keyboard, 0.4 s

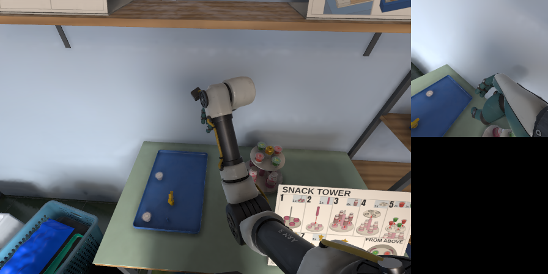R 7 452 532, -21 98 -4, -20 0 98, 31, tips 15 24 124, 24 70 126, 7 70 125, -10 40 66, -22 39 59. Base. Head -20 43. Camera 781, 0 69 72, 100 0 0

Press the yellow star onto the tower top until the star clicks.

> a57 f31 s15 k1 q16 j3
